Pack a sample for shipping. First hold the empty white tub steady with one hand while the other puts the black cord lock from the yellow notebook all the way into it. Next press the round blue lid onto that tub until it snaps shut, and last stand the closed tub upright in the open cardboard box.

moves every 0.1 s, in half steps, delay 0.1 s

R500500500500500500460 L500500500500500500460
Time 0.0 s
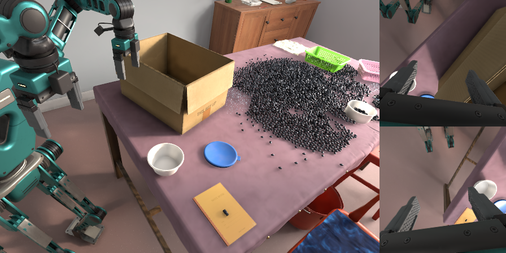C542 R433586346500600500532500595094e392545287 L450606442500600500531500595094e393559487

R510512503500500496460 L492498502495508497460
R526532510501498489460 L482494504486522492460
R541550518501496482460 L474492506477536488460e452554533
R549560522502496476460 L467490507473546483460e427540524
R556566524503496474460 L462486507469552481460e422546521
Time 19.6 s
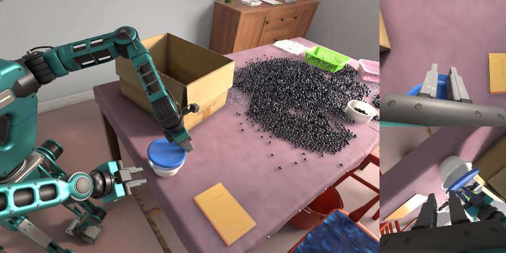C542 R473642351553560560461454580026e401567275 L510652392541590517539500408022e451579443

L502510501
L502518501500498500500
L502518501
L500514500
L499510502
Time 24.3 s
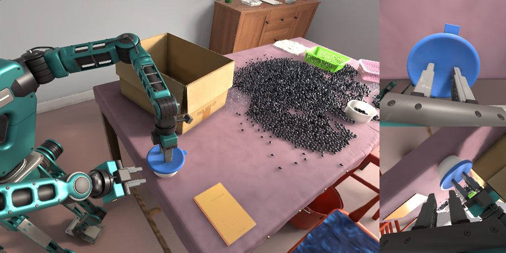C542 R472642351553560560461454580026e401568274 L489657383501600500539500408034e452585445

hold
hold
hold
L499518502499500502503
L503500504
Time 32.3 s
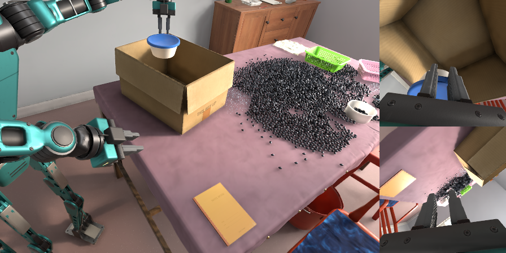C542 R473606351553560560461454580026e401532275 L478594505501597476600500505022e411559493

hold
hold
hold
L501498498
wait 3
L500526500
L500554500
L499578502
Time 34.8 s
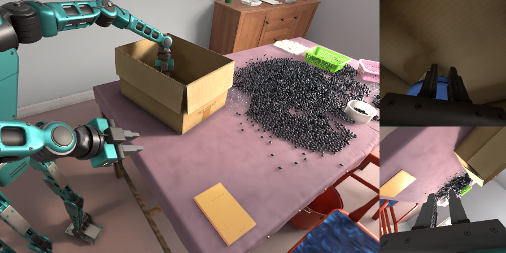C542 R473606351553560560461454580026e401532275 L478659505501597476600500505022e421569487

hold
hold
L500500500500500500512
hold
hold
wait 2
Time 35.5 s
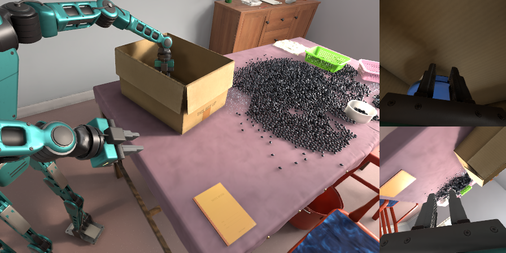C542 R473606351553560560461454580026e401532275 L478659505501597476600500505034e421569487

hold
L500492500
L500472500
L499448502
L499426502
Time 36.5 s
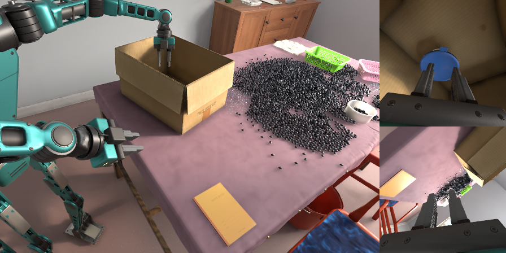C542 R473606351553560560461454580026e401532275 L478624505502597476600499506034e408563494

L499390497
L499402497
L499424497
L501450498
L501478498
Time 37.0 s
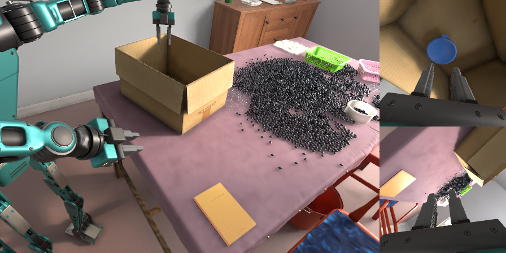C542 R473606351553560560461454580026e401532275 L478601505502597476600500506034e409561494

L501496498500500500500
hold
hold
hold
hold
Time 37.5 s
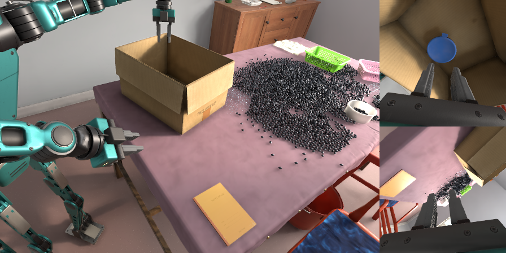C542 R473606351553560560461454580026e401532275 L478601505502597476600500506034e409561494

hold
hold
hold
hold
hold
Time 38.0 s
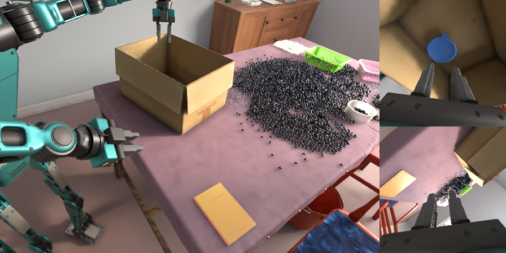C542 R473606351553560560461454580026e401532275 L478601505502597476600500506034e409561494

done
